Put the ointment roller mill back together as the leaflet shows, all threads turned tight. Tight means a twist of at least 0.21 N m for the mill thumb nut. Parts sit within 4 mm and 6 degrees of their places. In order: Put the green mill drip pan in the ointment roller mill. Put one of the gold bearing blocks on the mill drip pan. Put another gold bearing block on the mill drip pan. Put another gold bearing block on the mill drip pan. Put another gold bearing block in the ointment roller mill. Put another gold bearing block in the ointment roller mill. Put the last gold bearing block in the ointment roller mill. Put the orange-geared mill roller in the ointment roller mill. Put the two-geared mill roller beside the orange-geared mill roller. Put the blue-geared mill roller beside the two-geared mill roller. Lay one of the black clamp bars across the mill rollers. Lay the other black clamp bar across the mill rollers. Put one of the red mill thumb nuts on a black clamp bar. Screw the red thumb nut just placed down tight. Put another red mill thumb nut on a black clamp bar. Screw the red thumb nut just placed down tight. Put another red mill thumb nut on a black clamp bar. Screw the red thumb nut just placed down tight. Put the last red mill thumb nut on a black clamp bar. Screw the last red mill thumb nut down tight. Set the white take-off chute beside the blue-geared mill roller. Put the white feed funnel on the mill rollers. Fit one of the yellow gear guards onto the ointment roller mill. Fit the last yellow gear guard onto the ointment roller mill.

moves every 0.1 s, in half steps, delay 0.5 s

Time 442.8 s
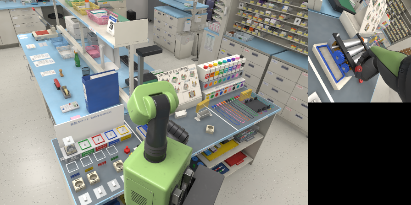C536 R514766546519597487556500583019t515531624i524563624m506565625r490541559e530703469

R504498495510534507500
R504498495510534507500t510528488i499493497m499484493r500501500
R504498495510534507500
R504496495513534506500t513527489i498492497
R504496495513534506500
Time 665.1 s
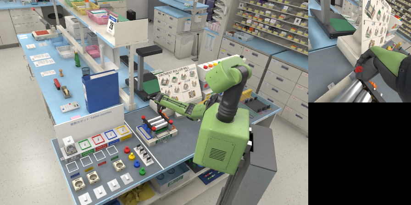C536 R526765597487599507549500587017t512530624i525559625m507566626r490543556e573705519

Rt501497500i500503500m501502500
Rt501497500i500503500m500503500
R500500500t502492500i499511500m500507499r500499503
Rt502494500i499512500m499507499r500499505
Rt503496501i498510500m499502500r500499505
Ri499503500m499499500r500499505
Ri499499500r500499505
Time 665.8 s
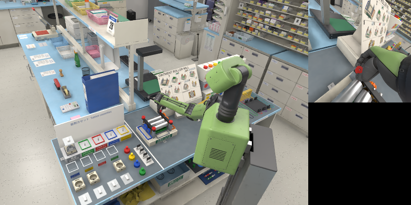C536 R526765597487599507549500587023t511527624i526562625m507569626r490543556e573705519

Rr500499504
hold
Rr500499501
hold
hold
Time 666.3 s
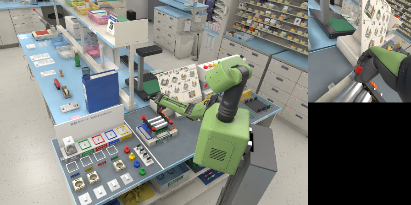C536 R526765597487599507550500587037t514521625i524573625m506573625r490541563e572705519

R500490500500502500500
R500478500501502498500
R500468500502500497500
R501464498502500497500
R500472500
R498486499
R498496499500500500500
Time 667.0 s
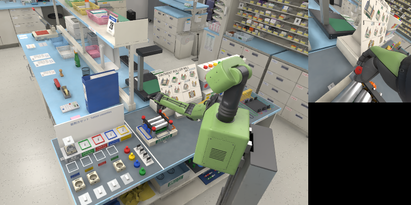C536 R526764597487599508550500586037t514521625i524572625m506573625r490540566e572705519

hold
hold
Rt500498500i500504500
Rt500483501i500521499m500511500r500500507
Rt499464497i499539493m500530497r498512532
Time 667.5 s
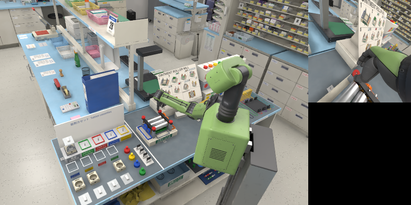C536 R526757597489599509550497586037t514521625i524572625m506573625r490540566e574704520

Rt500452487i498547486m498547489r497552548
Rt500460483i497538483m498542486r496580534
Rt499475484i498522487r499578508
Rt501490491m499514491
Rt501496495r502518492
Rt501500499i500498501m500502499r501504498
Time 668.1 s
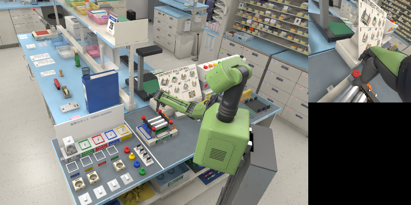C536 R526757597489599509551497586096t514489623i523608620m506600623r488551598e574704520

R509496504503504502500t500508507i500490508m500489509r500491508
R523488509509510504500t500511510i500488510r500488509
R541482518515518506500t500510508i500489509m500488509r500488509
R558480526520522510500t500508505i500489507r500495504
R569484531523526512500t500506503i500494504m500495503r500496503
